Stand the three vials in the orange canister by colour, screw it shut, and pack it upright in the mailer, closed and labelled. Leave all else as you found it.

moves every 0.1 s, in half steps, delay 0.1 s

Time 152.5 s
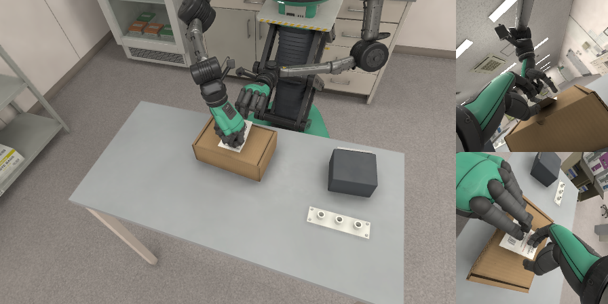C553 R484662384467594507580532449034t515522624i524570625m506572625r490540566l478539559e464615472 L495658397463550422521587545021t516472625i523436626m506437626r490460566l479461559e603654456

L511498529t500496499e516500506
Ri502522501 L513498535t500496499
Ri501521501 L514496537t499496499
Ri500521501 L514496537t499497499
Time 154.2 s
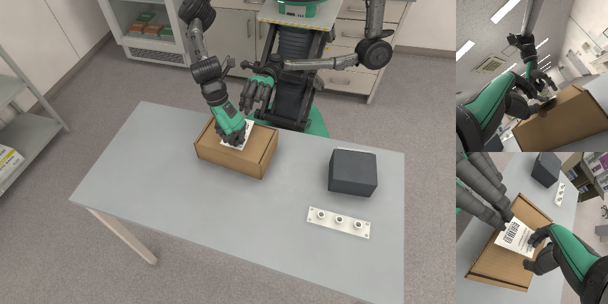C553 R485662385467594507580532449036t515522624i524572625m506572625r490540566l478539559e464615472 L499658406463550421521587545018t515469624i523436626m506437626r490460566l478461560e608655459

hold
R491502491496502505500 L518490494t500505500i501495500m500495500
R489488485493502507500 L540480494t500511500i501490500m500490500
R493502483491502509500 L554472493t500516500i500485500m500485500
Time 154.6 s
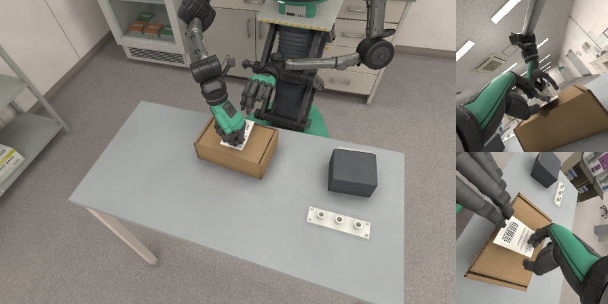C553 R484661385466594506580532449038t515522624i524578627m506572625r490540566l478539559e464615472 L501657406463550421521587545022t515472624i524434626m506435626r490460566l478461560e609655459

R499524488490500507500i500508499 L557470493t500518500i500483500m500483500
R499530498i500502499 L558468498t500517500i500483500m500483500
R495524504i501502499 L556468496
R494506509508502501500i501501500e494494499 L554470493e557474491
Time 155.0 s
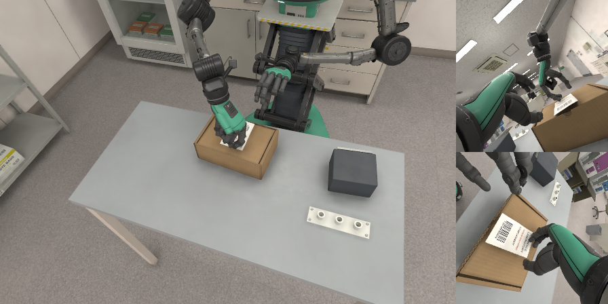C553 R485661382465594499579530447040t515521624i522581626m506572625r490540566l478539559e463615473 L513650405463550422521587545063t515492625i524414626m506414626r490460566l478461560e620652458

R498490518514502499500i501500500 L553470491
R510488535524500495500i501497500 L550472494
R520494545527500490500i501494500 L544476500
R519516536521500492500i500492499 L528484502500500500500
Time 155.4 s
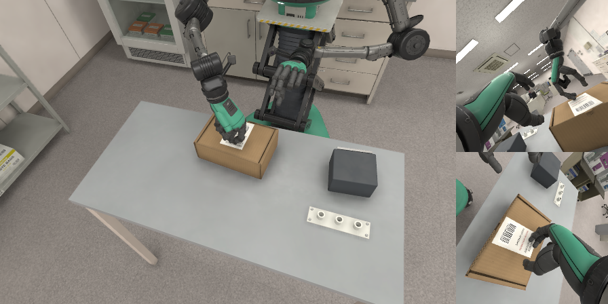C553 R485660387467594510580533450039t515521624i523580626m506572625r490540566l478539559e462614473 L523644404463550422521587545070t515496624i524411626m506411626r490460566l478461560e632646457

R508534519512500496500
R502530506i500495499
R498514504
R497492510i501501501
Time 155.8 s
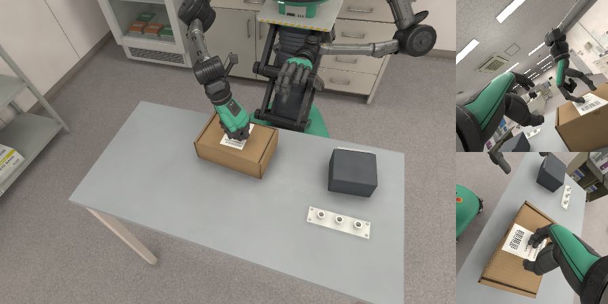C553 R488663391471594516581534452034t515521624i523570624m506570625r490540566l478539559e464615472 L526643404463550422521586545070t515496624i524411626m506411626r490460566l478461560e635644457

R501474519
R514476537i501502501
R525496551
R519524543
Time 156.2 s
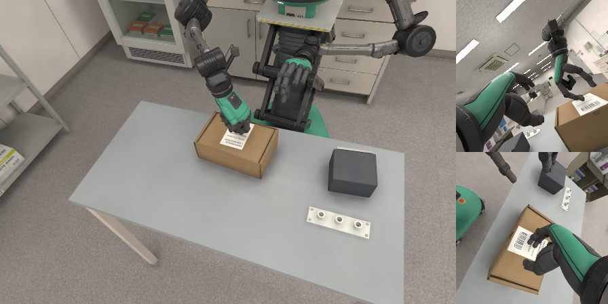C553 R490660396470594517581534452035t515522624i524572625m506572625r490540566l478539559e461616475 L526643404463550422521586545070t515496624i524411626m506411626r490460566l478461560e635644457

R507536520
R502530503502500499500i499499500
R498518501
Ri500504501
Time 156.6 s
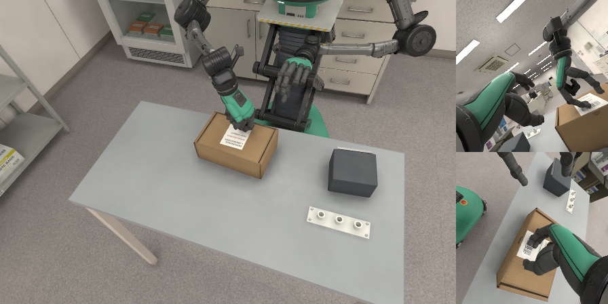C553 R492663400471594516581534452032t515522624i523568625m506570624r490540566l478539559e459620479 L526643404463550422521587545070t515496624i524411626m506411626r490460566l478461560e635644457

Rm501503501
Ri501506501m501504501
Ri501507501
Ri501507502m500504502
Ri501508502m500505502
hold
Ri501509502 L500498500
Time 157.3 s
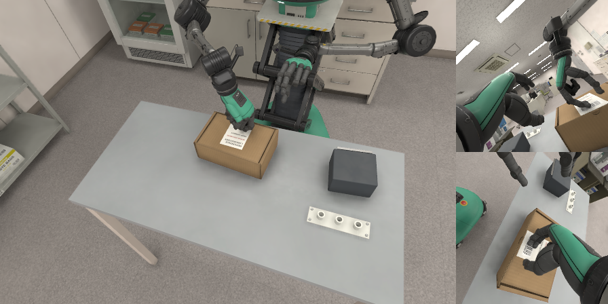C553 R492663400471594516581533452033t515522624i523569625m506570625r490540566l478539559e459620479 L526643404463550422521587545070t515496624i524411626m506411626r490460566l478461560e635644457

Ri501510502m500505502
Rm500506502
Ri501511501
hold
Ri502511501
R494500502t500495500i502518501m501512502
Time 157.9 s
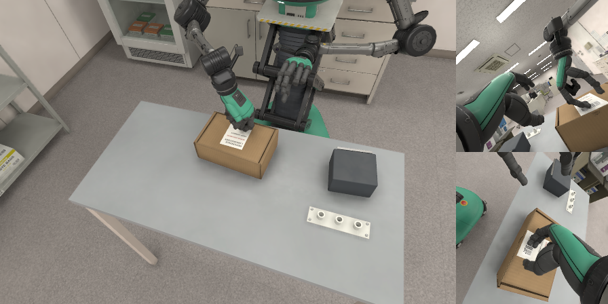C553 R492663400471594516581533452034t515522624i523570625m506571625r490540566l478539559e459620479 L526643404463550422521587545070t515496624i524411626m506411626r490460566l478461560e635644457

R490468503t500489500i502525500m501520501
R477440509t500484500i501532498m501527500
R456424522t500487500i500517498m500515499e462470512
R437426536i499499500m499502499
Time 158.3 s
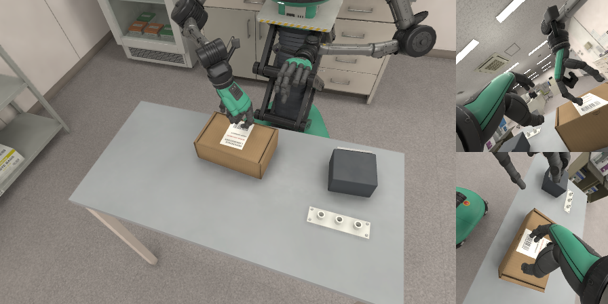C553 R489656401470594517581534452071t515510624i525598624m507594626r490540566l478539559e457619479 L526643404463550422521586546070t515496624i524411626m506411626r490460566l478461560e635644457

R424432542i499490501m499494499
R420438543i499490501m500494500
R420442543t500499500m500497500
R426448538
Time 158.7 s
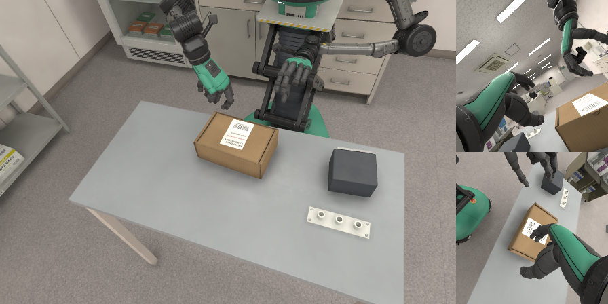C553 R474642410470594517581534452071t515505624i524590625m506590625r490540566l478539559e447614485 L526643404463550422521586545070t515496624i524411626m506411626r490460566l478461560e635644457

R439456532
R459470522
R481486511
hold
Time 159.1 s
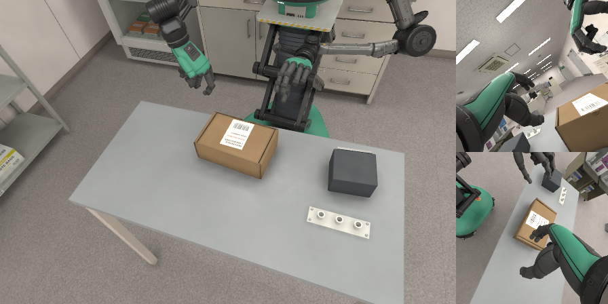C553 R463635416470594517581534452070t515504624i524589625m506590625r490540566l478539559e441611491 L526643404463550422521586545070t515496624i524411626m506411626r490460566l478461560e635644457

R500500500500500500500
hold
hold
hold
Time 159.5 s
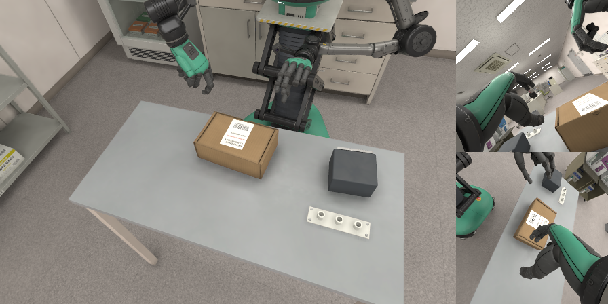C553 R463635416470594517581534452070t515504624i524589625m506590625r490540566l478539559e441611492 L526643404463550422521586545070t515496624i524411626m506411626r490460566l478461560e635644457

hold
hold
hold
hold
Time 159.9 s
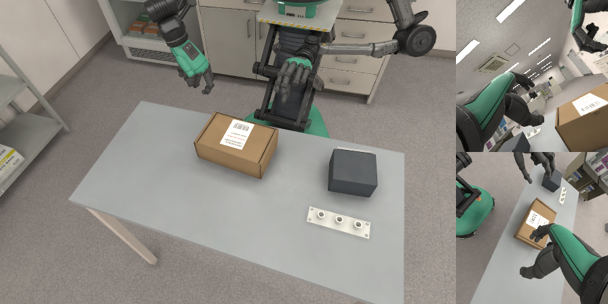C553 R463635416470594517581534452070t515504624i524589625m506590625r490540566l478539559e441611492 L526643404463550422521586545070t515496624i524411626m506411626r490460566l478461560e635644457

done
